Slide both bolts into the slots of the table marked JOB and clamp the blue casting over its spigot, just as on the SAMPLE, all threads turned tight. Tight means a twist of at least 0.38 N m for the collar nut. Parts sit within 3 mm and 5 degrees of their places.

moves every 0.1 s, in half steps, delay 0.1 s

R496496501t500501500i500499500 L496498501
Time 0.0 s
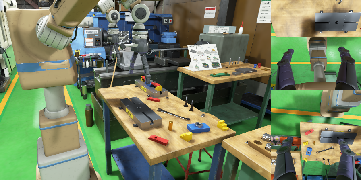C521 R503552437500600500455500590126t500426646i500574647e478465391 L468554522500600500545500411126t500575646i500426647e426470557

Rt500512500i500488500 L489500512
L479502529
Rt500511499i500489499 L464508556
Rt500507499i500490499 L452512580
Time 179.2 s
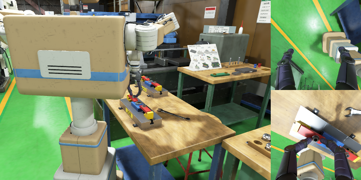C521 R498603512500600500586500449024t500479646i500520646e542503509 L348574538500600500599500490126t500575646i500426647e313494500

R501498498501376502500
R501498498500378500500
R501500498500376500500e492490502
R501502498500384500500
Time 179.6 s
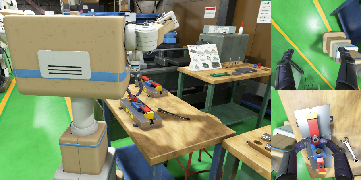C521 R498603512500600500595500532024t500479646i500520646e541501509 L348574538500600500599500490126t500575646i500426647e313494500

R502500499500424500500
R501500498500468500500
hold
R503498497501500502500
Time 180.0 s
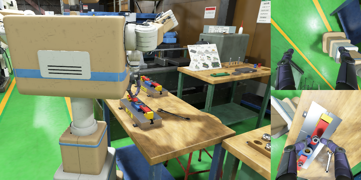C521 R498604512501600500564500577024t500479646i500520646e540500509 L348574538500600500599500490126t500575646i500426647e313494500

hold
R501498498
Rt500505500i500496500
R501500498500502500500
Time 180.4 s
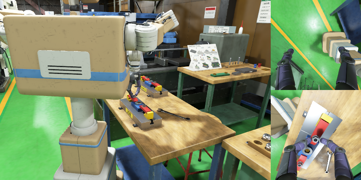C521 R498604512500600500563500577024t500479646i500520646e540500509 L348574537500600500599500490126t500575646i500426647e313494500

R501500498500504500500t500505500i500496500
R501500498500508500500t500504500i500496500
R501498498500516500500t500502499i500498499
R501498498500554500500t500507497i500489496
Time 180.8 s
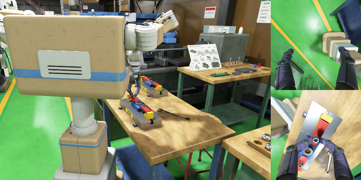C521 R498604512500600500566500575015t500484646i500516646e540501509 L348574537500600500599500490126t500575646i500426647e313494500

R501498498502594499500t500514494i500480491
R502498499502616499500t500516493i500476489e500506500
R501498498500622500500i500478489
R501498498500622500500t500517492i500477489
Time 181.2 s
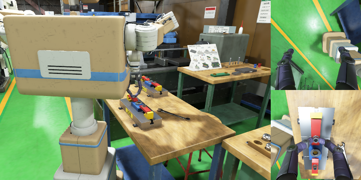C521 R498604512500600500596500530012t500486646i500514646e541502509 L348574538500600500599500490126t500575646i500426647e313494500

R501498498500622500500
R503498497500622500500e502506499
R503498497500624500500
R501498498500622500500
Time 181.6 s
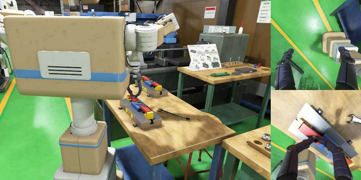C521 R498604512500600500584500446011t500486645i500514646e542504509 L348574538500600500599500490126t500575646i500426647e313494500

R501498498500626500500
R501498498500622500500e500506500
R501498498500622500500
R501498498500624500500
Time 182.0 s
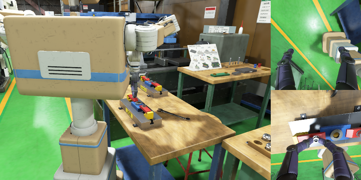C521 R498604512500600500514500401011t500486645i500514646e543505508 L348574538500600500599500490126t500575646i500426647e313494500

R501498498500622500500
R501498498500620500500e498506501
R501498498500622500500
R501498498500622500500
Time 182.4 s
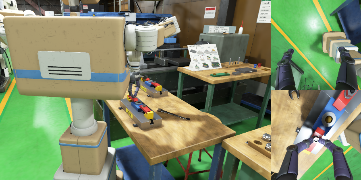C521 R498604512500600500434500425011t500486645i500514646e543507508 L348574538500600500599500490126t500575646i500426647e313494500

R501498498500622500500
R501498498500622500500e498506501
R503498497500624500500
R501498498500622500500
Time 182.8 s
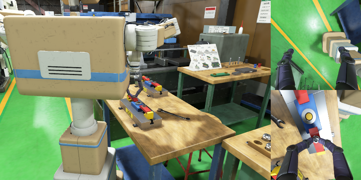C521 R498604512500600500400500502011t500486645i500514646e544509508 L348574538500600500599500490126t500575646i500426647e313494500

R501498498500624500500
R501498498500622500500e500504500
R501498498500614500500
R501498498500576500500
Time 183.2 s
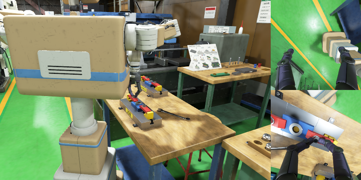C521 R498604512500600500436500577011t500486645i500514646e545510508 L348574538500600500599500490126t500575646i500426647e313494500

R501498498500532500500
hold
hold
R501496496500498500500t500512495i500482492
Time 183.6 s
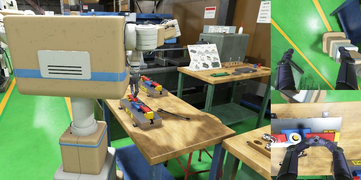C521 R498604512500600500465500594011t500486645i500514646e545511508 L348574538500600500599500490126t500575646i500426647e313494500

R501494496500496500500t500504499i500494498
R501492498500492500500t500499500i500501500
R501492498500484500500t500497500i500503500
R501494498500446500500t500497500i500503500
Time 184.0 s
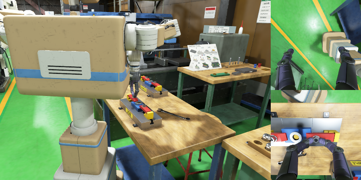C521 R498604512500600500461500592015t500484646i500516646e545510508 L348574538500600500599500490126t500575646i500426647e313494500

R501496498500406500500t500498500
R501498498500382500500
R501498498500376500500t500499500i500501500e496492501
R501498498500380500500t500498500i500501500
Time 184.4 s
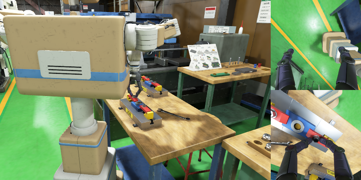C521 R498603512500600500413500549019t500482646i500518646e544509508 L348574538500600500599500490126t500575646i500426647e313494500

R501498498500380500500i500502500e496490501
R501498498500378500500
R501498498500378500500t500499500
R501498498500376500500e496490501
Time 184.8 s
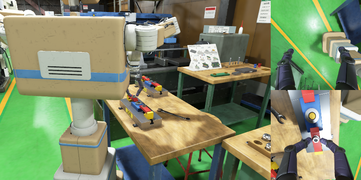C521 R498603512500600500406500467023t500480646i500519646e544508508 L348574538500600500599500490126t500575646i500426647e313494500

R501498498500376500500
R501498498500378500500
R501498498500378500500
R503498497500378500500e498490501
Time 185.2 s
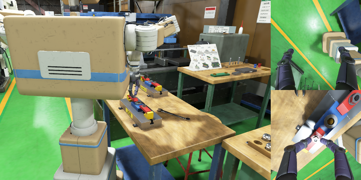C521 R498603512500600500465500406024t500480646i500520646e543506508 L348574538500600500599500490126t500575646i500426647e313494500

R503498497500378500500
R501498498500378500500
R501498498500378500500e498492501
R501498498500376500500
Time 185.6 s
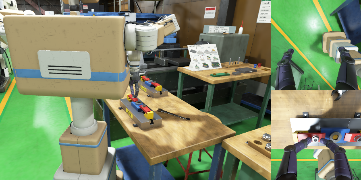C521 R498604512500600500548500412024t500480646i500520646e542505509 L348574537500600500599500490126t500575646i500426647e313494500

R501498498500376500500
R501498498500376500500e498490501
R501496498500376500500
R501496498500378500500
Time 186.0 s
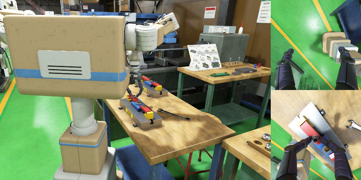C521 R498603512500600500598500480024t500480646i500520646e541503509 L348574538500600500599500490126t500575646i500426647e313494500

R501498498500378500500e498492501
R501502498500378500500
R501502498500386500500
R501502498498426501500
